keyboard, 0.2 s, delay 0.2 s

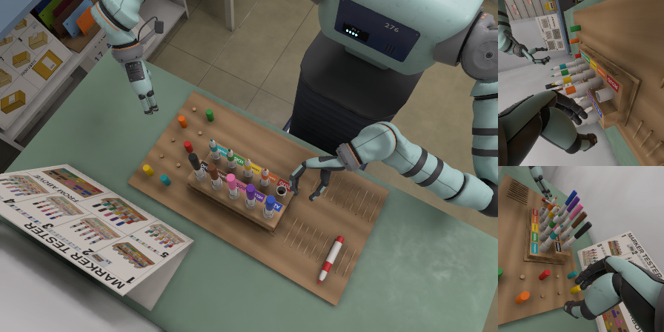R -243 742 436, 0 100 0, 23 0 -97, 30, tips 13 18 105, 18 61 106, 4 61 105. L 116 805 222, -36 55 -75, 92 8 -39, 26, tips 13 -20 104, 18 -59 106, 3 -59 105. Base. Camera 922, -2 94 34, 100 2 0

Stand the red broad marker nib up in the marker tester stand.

R> x1 L> d13 f5 s22 i8 l2
